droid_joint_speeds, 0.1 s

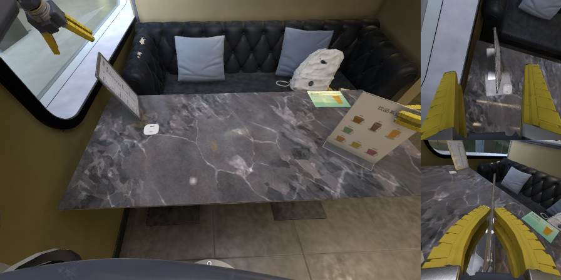R joints 51 55 -32 36 -80 106 -129, 669 -584 272, 49 83 -26, 86 -50 4, 3. L joints 84 52 -59 52 -140 96 -2, 776 631 398, 47 4 -88, 46 -86 21, 110. Camera 96 10 729, 63 8 -77, 13 -99 0

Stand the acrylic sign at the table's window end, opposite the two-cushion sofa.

[0.01, 0.07, 0.03, 0.16, 0.03, -0.05, 0.17, 1.00, 0.00, 0.00, 0.00, 0.00, 0.00, 0.00, 0.00, 0.00]
